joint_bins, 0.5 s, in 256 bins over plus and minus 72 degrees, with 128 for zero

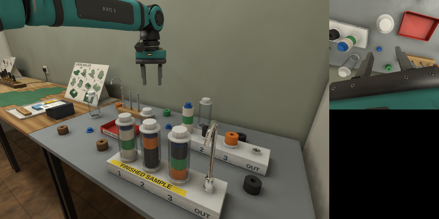R joints 9 0 90 0 90 -27, 645 -97 256, 0 -1 -100, -31 95 -1, 52. Camera 83 -430 396, 83 41 -37, 44 -90 -1

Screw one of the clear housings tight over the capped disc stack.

108 126 131 127 127 114 120
